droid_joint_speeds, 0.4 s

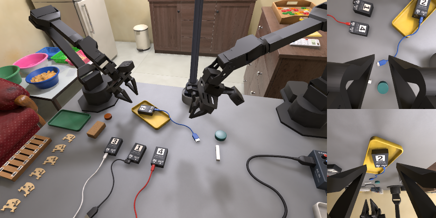R joints 70 -41 160 16 27 -25, 113 -250 81, 8 58 -81, -99 13 0, 55. L joints 67 11 96 4 49 161, 235 19 133, 10 -39 -92, -99 -12 -6, 26. Camera 673 42 563, -71 -20 -68, -21 97 -7

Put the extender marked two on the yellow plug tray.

[-0.32, -0.79, -0.07, -0.08, 0.90, -0.08, 0.17, 0.00, 0.00, 0.00, 0.00, 0.00, 0.00, 0.61]
